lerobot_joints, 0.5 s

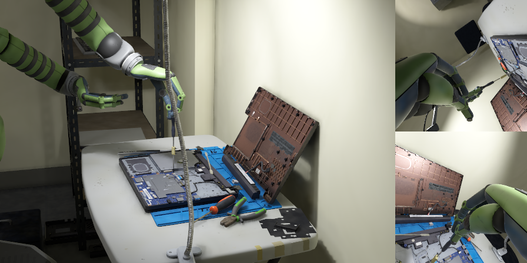R joints -23 21 -20 121 72 -46 -52, 646 -337 193, 28 -23 -93, 72 -60 36, 1, tips 17 33 146, 24 48 142, 6 50 141. L joints -89 83 -66 133 -11 -98 -36, 532 -168 201, 90 -43 0, 43 90 1, 26, tips 15 -20 147, 23 -62 144, 7 -62 144. Torso joints 351. Camera 354 -1687 597, 25 92 -31, 97 -26 0
{"right_j1.pos": -22.7, "right_j2.pos": 21.5, "right_j3.pos": -20.3, "right_j4.pos": 120.9, "right_j5.pos": 72.0, "right_j6.pos": -46.3, "right_j7.pos": -51.7, "right_grip.pos": 1, "right_thumb_x.pos": 17.1, "right_thumb_y.pos": 33.1, "right_thumb_z.pos": 146.5, "right_index_x.pos": 24.2, "right_index_y.pos": 48.4, "right_index_z.pos": 141.9, "right_middle_x.pos": 5.7, "right_middle_y.pos": 50.0, "right_middle_z.pos": 141.1, "left_j1.pos": -88.6, "left_j2.pos": 83.4, "left_j3.pos": -66.5, "left_j4.pos": 132.8, "left_j5.pos": -11.2, "left_j6.pos": -97.6, "left_j7.pos": -35.5, "left_grip.pos": 22, "left_thumb_x.pos": 15.0, "left_thumb_y.pos": -20.4, "left_thumb_z.pos": 146.6, "left_index_x.pos": 22.7, "left_index_y.pos": -61.7, "left_index_z.pos": 143.9, "left_middle_x.pos": 6.7, "left_middle_y.pos": -62.1, "left_middle_z.pos": 143.8, "t1.pos": 350.9}

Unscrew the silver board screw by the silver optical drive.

{"right_j1.pos": -11.7, "right_j2.pos": 15.0, "right_j3.pos": -18.4, "right_j4.pos": 125.4, "right_j5.pos": 35.6, "right_j6.pos": -26.3, "right_j7.pos": -41.4, "right_grip.pos": 0, "right_thumb_x.pos": 17.4, "right_thumb_y.pos": 47.2, "right_thumb_z.pos": 145.3, "right_index_x.pos": 21.0, "right_index_y.pos": 37.9, "right_index_z.pos": 136.8, "right_middle_x.pos": 5.7, "right_middle_y.pos": 43.2, "right_middle_z.pos": 138.0, "left_j1.pos": -88.6, "left_j2.pos": 83.4, "left_j3.pos": -66.5, "left_j4.pos": 132.8, "left_j5.pos": -11.3, "left_j6.pos": -97.5, "left_j7.pos": -35.5, "left_grip.pos": 23, "left_thumb_x.pos": 15.2, "left_thumb_y.pos": -19.7, "left_thumb_z.pos": 146.3, "left_index_x.pos": 22.7, "left_index_y.pos": -61.7, "left_index_z.pos": 143.9, "left_middle_x.pos": 6.6, "left_middle_y.pos": -61.6, "left_middle_z.pos": 143.8, "t1.pos": 350.5}
